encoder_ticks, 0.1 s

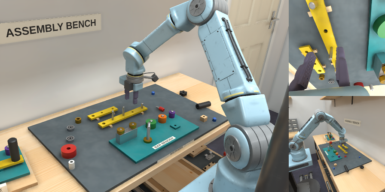R joints 26 41 28 99 -40 54 -89, 586 -64 98, 0 0 -100, -100 1 0, 40. Torso joints 497. Base. Camera -161 614 622, 64 -63 -44, -68 -73 5
2340,2519,2364,3173,1596,2659,1031,40,497,0,0,2048

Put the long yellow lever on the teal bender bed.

2327,2529,2361,3164,1594,2657,1041,40,497,0,0,2048
